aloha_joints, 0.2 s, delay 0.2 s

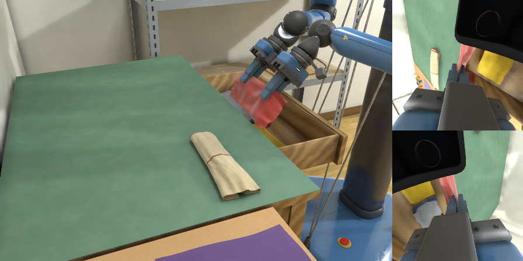R joints -38 -23 126 -29 -68 -48, 403 -90 876, 70 -2 -71, 71 -1 70, 7. L joints -46 -17 122 -31 -73 -44, 404 38 876, 69 -1 -72, -72 1 -69, 7. Torso joints 687. Base. Camera 917 842 1312, -30 -81 -50, -93 36 -2
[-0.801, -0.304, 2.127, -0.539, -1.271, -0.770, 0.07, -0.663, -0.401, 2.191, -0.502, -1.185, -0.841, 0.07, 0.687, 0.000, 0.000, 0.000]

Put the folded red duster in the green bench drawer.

[-0.743, -0.348, 2.072, -0.530, -1.158, -0.769, 0.06, -0.725, -0.367, 2.083, -0.548, -1.151, -0.746, 0.05, 0.687, 0.000, 0.000, 0.000]
